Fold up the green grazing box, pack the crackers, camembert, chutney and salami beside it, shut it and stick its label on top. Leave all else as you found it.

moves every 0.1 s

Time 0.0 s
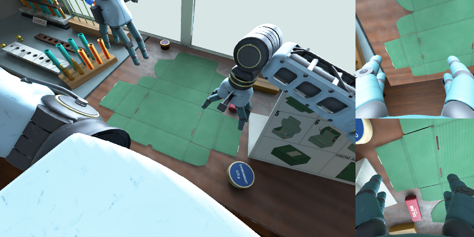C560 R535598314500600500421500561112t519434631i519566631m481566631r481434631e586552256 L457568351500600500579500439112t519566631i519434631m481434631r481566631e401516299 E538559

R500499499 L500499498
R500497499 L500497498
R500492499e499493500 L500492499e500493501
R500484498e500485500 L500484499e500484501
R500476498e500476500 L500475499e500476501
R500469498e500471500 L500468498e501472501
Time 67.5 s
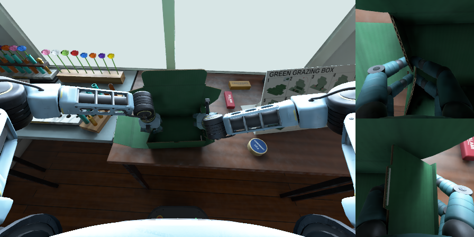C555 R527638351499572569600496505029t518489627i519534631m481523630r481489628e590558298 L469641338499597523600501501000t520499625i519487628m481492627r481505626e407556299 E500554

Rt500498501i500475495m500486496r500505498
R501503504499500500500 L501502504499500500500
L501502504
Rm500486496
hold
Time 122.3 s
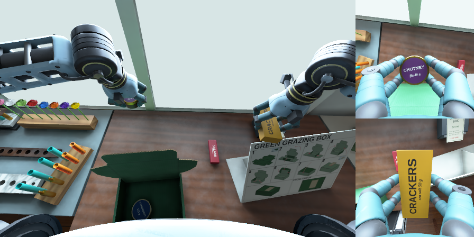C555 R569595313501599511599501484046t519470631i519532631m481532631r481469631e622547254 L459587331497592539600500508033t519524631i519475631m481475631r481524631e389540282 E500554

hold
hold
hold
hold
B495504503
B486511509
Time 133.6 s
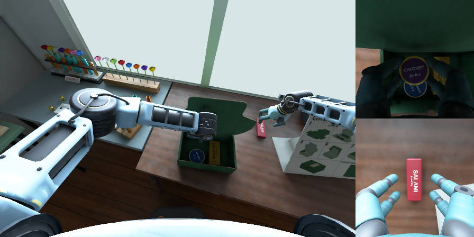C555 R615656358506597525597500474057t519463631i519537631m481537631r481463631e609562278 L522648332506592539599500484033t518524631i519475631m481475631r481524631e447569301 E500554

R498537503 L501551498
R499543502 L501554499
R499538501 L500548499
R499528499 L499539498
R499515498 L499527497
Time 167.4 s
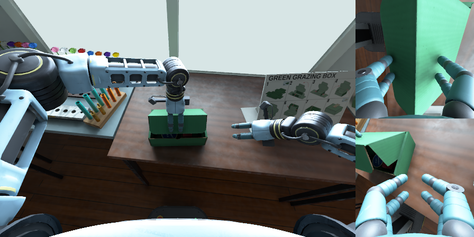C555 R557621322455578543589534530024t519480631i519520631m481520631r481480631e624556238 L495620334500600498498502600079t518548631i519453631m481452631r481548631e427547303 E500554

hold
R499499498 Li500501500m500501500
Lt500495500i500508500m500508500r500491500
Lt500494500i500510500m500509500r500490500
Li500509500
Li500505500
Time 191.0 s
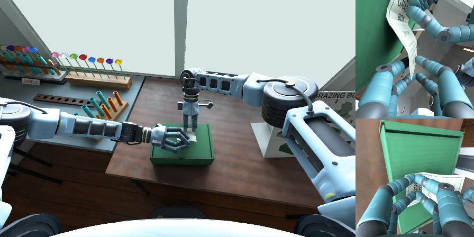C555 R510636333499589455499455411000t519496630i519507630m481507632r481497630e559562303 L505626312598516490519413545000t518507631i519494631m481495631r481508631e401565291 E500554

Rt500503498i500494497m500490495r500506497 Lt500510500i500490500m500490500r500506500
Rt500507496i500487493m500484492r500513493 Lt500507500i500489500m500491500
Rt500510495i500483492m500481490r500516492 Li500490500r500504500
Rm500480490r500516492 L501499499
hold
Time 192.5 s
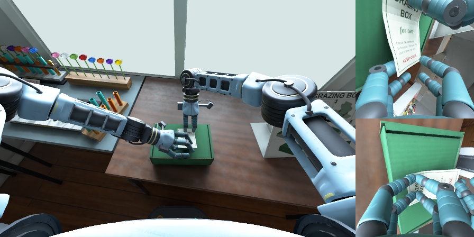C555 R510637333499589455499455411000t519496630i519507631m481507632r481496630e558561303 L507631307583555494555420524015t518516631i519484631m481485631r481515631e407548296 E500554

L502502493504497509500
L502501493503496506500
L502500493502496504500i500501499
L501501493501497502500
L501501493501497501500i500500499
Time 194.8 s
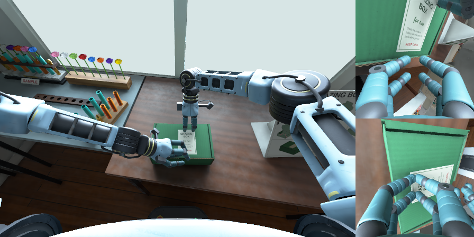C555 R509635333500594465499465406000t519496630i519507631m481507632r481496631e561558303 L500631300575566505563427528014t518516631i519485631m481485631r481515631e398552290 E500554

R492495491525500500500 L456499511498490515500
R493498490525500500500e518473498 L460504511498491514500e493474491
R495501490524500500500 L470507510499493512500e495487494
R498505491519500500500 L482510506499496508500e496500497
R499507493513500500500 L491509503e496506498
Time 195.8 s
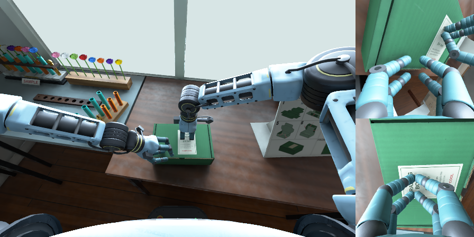C555 R507636327499600503498503400000t519495631i519507631m481505631r481493631e571546302 L486635304561578511571440537013t518516631i519486630m481485631r481515631e393546286 E500554

Rr500506497
Rt500502499i500497498m500496497r500505497
Li500497501
Rm500497498
Rt500506497i500491496m500490495r500511495
R501503492t500510495i500485493m500484492r500517492 Li500496502
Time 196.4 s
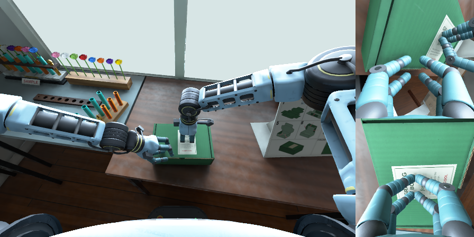C555 R507637324500600503498503400000t519495630i519507630m481505630r481494630e571545302 L486635304561578511571440537013t518516631i519486631m481485631r481515631e393546286 E500554

R501503482m500484492r500517492
R501503473t500510496r500517492
R501503468m500484492r500517492 Li500495501
R501503468i500485493
R501503469
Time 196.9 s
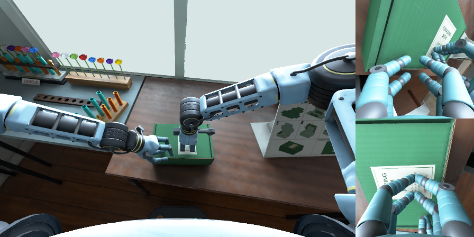C555 R507637313500600503498503400000t519495630i519506630m481505630r481494630e572544302 L486635305561578511571440537014t518516631i519486631m481485631r481515631e393546286 E500554

R501503475t500510496m500483492r500518492
Li500494502
hold
hold
hold
R501490498 L497492499t500506500i500487501m500494500r500506500e499494497
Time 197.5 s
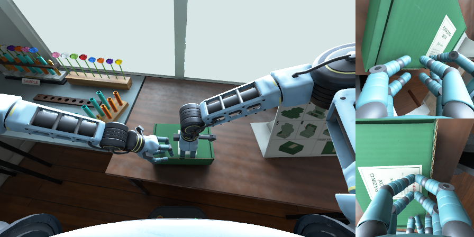C555 R507637309499600503498503400000t519496630i519507630m481504631r481494631e573544302 L486635305561578511571440537014t518516631i519485631m481485631r481515631e393546286 E500554

R503476499t500503498i500492496m500492495r500510495 L493482500501500501500t500510501i500481501m500489500r500511500e493487491
R512460505t500491500i500506499m500506499r500495499 L486470505503500506500t500509500i500480500e487482484
R524451510t500482501i500515501m500517500r500484500 L479463509505501512500i500493500e482485478
R538453513t500483501i500516501m500517500r500483500 L472462512504501513500t500502500i500502500e477492472
R549460514 L470466512501502510500i500506500e476501470
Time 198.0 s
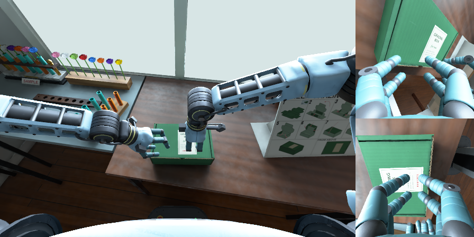C555 R513622311500600503498503400020t519481631i519517631m481517631r481483631e582536297 L479624308553583514576445535041t518526631i519469632m481474631r481526631e387540279 E500554

R553471513m500506500 L478477508i500505499e483504478
R550482510 L488488504499501503500e490504488
R535491506 L496496501e499502498
Li500501500
R507499500
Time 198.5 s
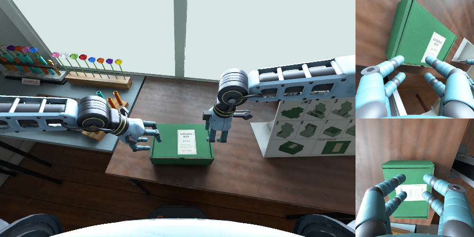C555 R530614315499600502498502400030t519477631i519523631m481523631r481477631e597533288 L473618310549586513579450534036t518526631i519474631m481474631r481526631e382541273 E500554

hold
hold
hold
hold
hold
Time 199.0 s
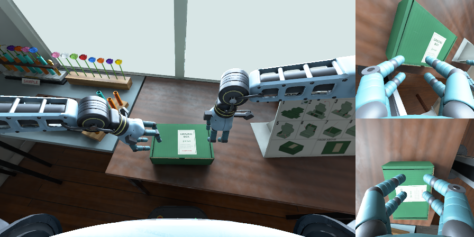C555 R530615315500600502499502400030t519477631i519523631m481523631r481477631e597533287 L473618310549586513579450534036t518526631i519474631m481474631r481526631e382541273 E500554

hold
hold
hold
hold
hold
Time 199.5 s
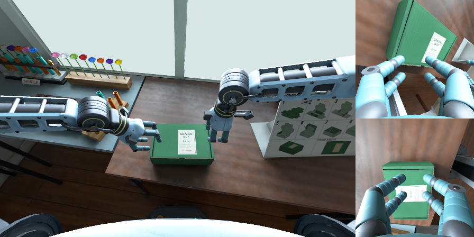C555 R530615315500600502499502400030t519477631i519523631m481523631r481477631e597533287 L473618310549586513579450534036t518526631i519474631m481474631r481526631e382541273 E500554

done
